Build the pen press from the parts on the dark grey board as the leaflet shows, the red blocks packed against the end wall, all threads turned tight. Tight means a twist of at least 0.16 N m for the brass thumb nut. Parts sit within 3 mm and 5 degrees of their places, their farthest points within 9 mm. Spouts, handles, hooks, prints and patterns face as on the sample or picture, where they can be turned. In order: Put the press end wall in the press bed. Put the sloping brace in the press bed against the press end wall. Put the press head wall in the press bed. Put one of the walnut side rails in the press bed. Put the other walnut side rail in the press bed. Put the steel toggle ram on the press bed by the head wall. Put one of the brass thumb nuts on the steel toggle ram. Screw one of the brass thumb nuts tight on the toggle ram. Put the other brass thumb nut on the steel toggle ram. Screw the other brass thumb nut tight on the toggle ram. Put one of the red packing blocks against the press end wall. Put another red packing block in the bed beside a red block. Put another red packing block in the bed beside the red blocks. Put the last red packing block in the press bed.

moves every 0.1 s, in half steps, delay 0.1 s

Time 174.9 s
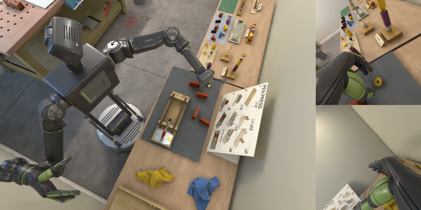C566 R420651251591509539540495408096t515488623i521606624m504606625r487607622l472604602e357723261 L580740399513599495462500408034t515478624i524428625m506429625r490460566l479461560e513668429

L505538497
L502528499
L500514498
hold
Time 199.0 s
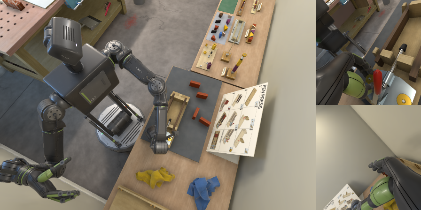C566 R419651250591509539540495408096t515488623i521606624m504606625r487607622l472604602e358723261 L491743310511599507550501413017t515469624i524438625m506436624r490460565l479461559e494679354

L497498505500576500500t503472489r500500497
L499498506500580500500r500500497l501500498e502488500
L499498504500580500500i498514495m499512495r500500497l500500498e505476505
L499498504500574500500t501473489r500500497l500500498e501456502
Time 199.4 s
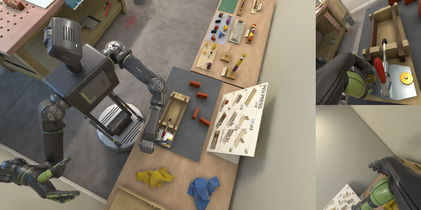C566 R419651250591509539540495409096t515488623i521606624m504606625r487607622l472604602e358723261 L491743310514599500496500400016t516469624i523438625m506437624r490460561l479461556e494678354

L499498506500546500500t501475490i498513495m500511495l500500498
Lt501476491m500510496r500499497l500499498
Lt500477491i498512496l500499498
Li498511496m500509496l500499498
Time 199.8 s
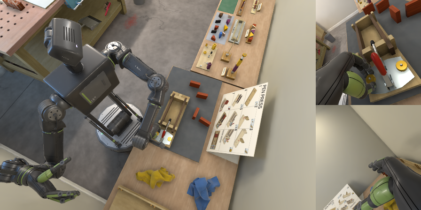C566 R419651250591509540540495408096t515488623i521606624m504606625r487607622l472604602e357723260 L491743310513599496468500405016t516469624i524438625m506438624r491459558l479460553e495671355

Lt500483494i498508497m500507497
Lt500494498i499503499m500502499l500500501
Lt500501500i500499500m500499500r500500501
L499498504500496500500t500503500i500497500m500497500
L500496502500486500500t500503500i500496500m500496500
Re500502502 L500496500500448500500m500497500e492528492
